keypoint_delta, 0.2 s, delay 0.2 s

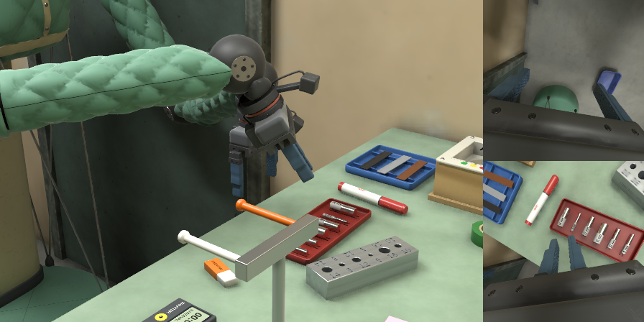R 97 452 1019, 51 86 4, -1 6 -100, 17. L 21 585 1268, 0 100 0, -57 0 -82, 110. Camera 1355, 0 39 92, 100 1 0

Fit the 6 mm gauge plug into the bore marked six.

R509526528518494449496491452 L500500500500500500500500500
